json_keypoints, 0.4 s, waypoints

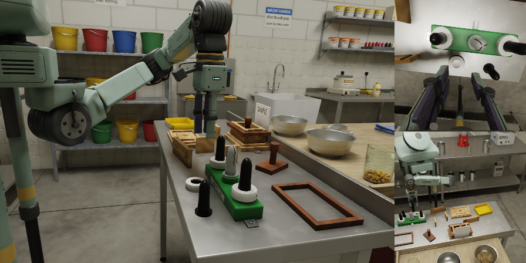R 548 -177 1041, 0 0 -100, -8 -100 0, 38. Base. Camera 278 -715 1193, 40 88 -26, 91 -40 4
{"arm": {"points": [547.9, -176.4, 1160.9, 550.1, -147.5, 1040.9, 545.4, -205.8, 1041.0]}, "base": [0.0, 0.0, 0.000]}

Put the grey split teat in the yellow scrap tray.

{"arm": {"points": [593.7, -215.6, 1147.9, 595.9, -186.4, 1027.9, 591.3, -244.7, 1027.9]}}
